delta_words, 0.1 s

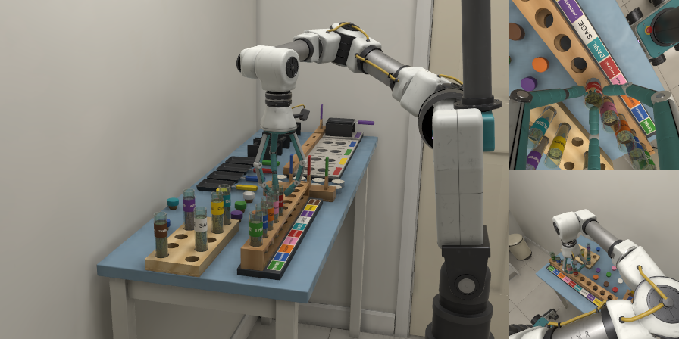R 53 497 1477, 0 100 0, 16 0 -99, 29, tips 0 -21 198, 19 10 199, -18 10 199. Base. Camera 1467, 0 29 96, 100 0 0

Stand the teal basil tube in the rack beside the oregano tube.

R left 9 up 24 away 2 tipaway 0 open 18t500491501i508505501m491505500 B500500500
